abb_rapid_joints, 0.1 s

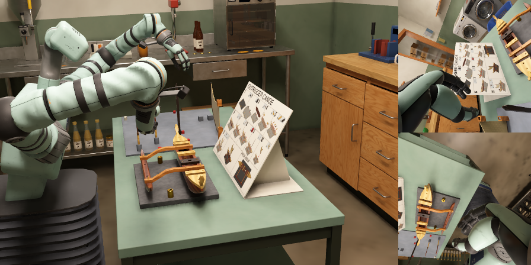R joints 66 124 -41 92 -59 123 -94, 403 -385 319, 31 93 -20, -42 -5 -90, 20, tips 13 23 105, 20 55 105, 5 56 105. L joints 109 84 -54 98 131 -85 7, 565 228 323, 30 8 -95, -52 85 -9, 28, tips 13 -19 105, 20 -60 106, 5 -59 106. Torso joints 133. Base. Camera 329 -1427 626, 16 93 -32, 98 -19 -5
T_ROB_R: MoveAbsJ [66.4,123.8,-41.4,91.5,-59.2,123.3,-94.2], vmax, fine, tool0;
T_ROB_R: g_MoveTo 20.0;
T_ROB_R: Set_thumb [12.6,22.9,104.7];
T_ROB_R: Set_index [19.9,55.2,105.4];
T_ROB_R: Set_middle [5.2,55.8,105.4];
T_ROB_L: MoveAbsJ [109.1,83.9,-54.4,98.2,130.9,-85.0,7.4], vmax, fine, tool0;
T_ROB_L: g_MoveTo 27.6;
T_ROB_L: Set_thumb [12.6,-19.4,105.0];
T_ROB_L: Set_index [20.0,-59.8,105.7];
T_ROB_L: Set_middle [5.3,-59.3,105.8];
Set_torso [132.8];
Set_base [0.0,0.0,0.0];

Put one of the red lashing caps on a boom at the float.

T_ROB_R: MoveAbsJ [66.5,123.8,-41.3,91.4,-59.3,123.5,-94.2], vmax, fine, tool0;
T_ROB_R: g_MoveTo 20.1;
T_ROB_R: Set_thumb [12.7,22.9,104.8];
T_ROB_R: Set_middle [5.2,56.0,105.5];
T_ROB_L: MoveAbsJ [109.4,84.0,-53.6,96.1,144.9,-95.2,14.2], vmax, fine, tool0;
T_ROB_L: Set_thumb [12.6,-19.7,105.0];
T_ROB_L: Set_index [20.1,-59.3,105.7];
